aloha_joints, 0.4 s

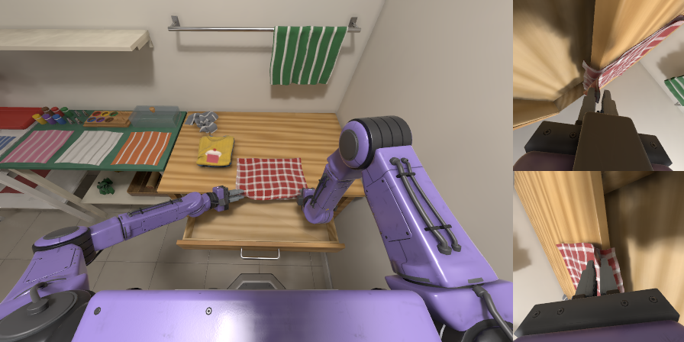R joints 107 -7 2 111 -8 58 -105, 510 -211 829, 71 0 -70, -70 0 -71, 12. L joints 42 49 95 93 -16 -10 18, 503 74 835, 45 -78 -43, 70 0 72, 16. Torso joints 840. Base. Head 0 54. Camera 123 0 1546, 58 0 -81, 0 -100 0
[0.729, 0.857, 1.662, 1.621, -0.280, -0.166, 0.322, 0.17, 1.866, -0.119, 0.036, 1.931, -0.147, 1.008, -1.832, 0.13, 0.840, 0.000, 0.000, 0.000, 0.001, 0.951]

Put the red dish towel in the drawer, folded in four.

[0.767, 0.859, 1.638, 1.624, -0.275, -0.164, 0.342, 0.30, 1.890, -0.116, 0.038, 1.932, -0.140, 0.982, -1.828, 0.34, 0.840, 0.000, 0.000, 0.000, 0.003, 0.950]
